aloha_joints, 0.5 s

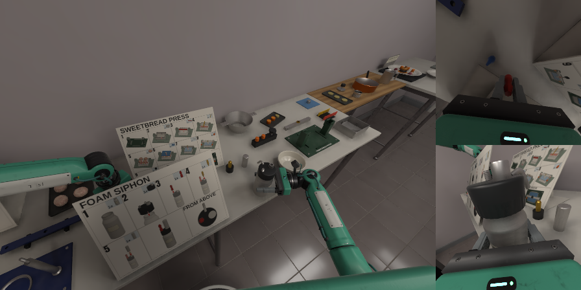R joints 7 22 1 85 -77 84 -87, 540 -222 69, 15 98 -15, 99 -15 0, 69. L joints 90 58 -119 111 -101 63 106, 503 321 80, 0 0 -100, 78 -63 1, 18. Torso joints 769. Base. Camera 136 -7 704, 71 -7 -70, -10 -100 0
[1.569, 1.017, -2.071, 1.935, -1.769, 1.098, 1.853, 0.17, 0.124, 0.387, 0.014, 1.478, -1.340, 1.472, -1.519, 0.62, 0.769, 0.000, 0.000, 0.000]

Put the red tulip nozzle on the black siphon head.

[1.758, 0.976, -1.970, 1.993, -1.580, 1.303, 1.616, 0.08, 0.123, 0.391, 0.007, 1.477, -1.337, 1.466, -1.523, 0.52, 0.771, 0.000, 0.000, 0.000]
